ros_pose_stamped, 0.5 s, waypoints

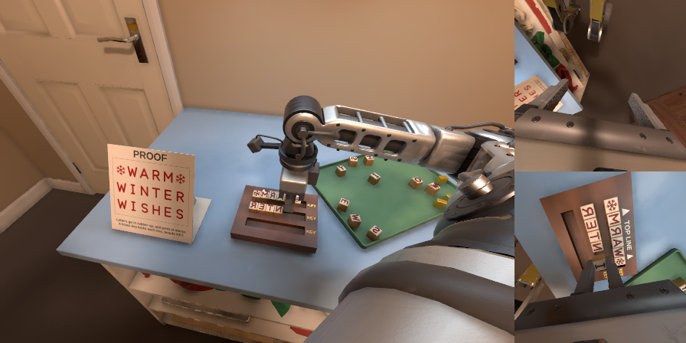R 324 -309 72, 0 0 -100, 66 -75 0, 21. L 283 189 277, 0 0 -100, 0 100 0, 110. Base. Head -37 43. Camera 106 -50 473, 58 -44 -68, -61 -79 0
right_pose: {position: {x: 0.3238, y: -0.3091, z: 0.0716}, orientation: {x: 0.936, y: 0.351, z: 0.002, w: 0.000}}
right_gripper: {position: 0.0209}
left_pose: {position: {x: 0.2833, y: 0.1892, z: 0.2771}, orientation: {x: 0.000, y: -1.000, z: 0.001, w: 0.000}}
left_gripper: {position: 0.1100}
base: {forward: 0.0000, left: 0.0000, turn_left: 0.000}
head: {pan: -0.653, tilt: 0.751}

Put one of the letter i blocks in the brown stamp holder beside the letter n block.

right_pose: {position: {x: 0.3235, y: -0.3095, z: 0.0569}, orientation: {x: 0.938, y: 0.346, z: 0.001, w: 0.000}}
right_gripper: {position: 0.0120}
left_pose: {position: {x: 0.2833, y: 0.1899, z: 0.2772}, orientation: {x: 0.000, y: -1.000, z: 0.001, w: -0.002}}
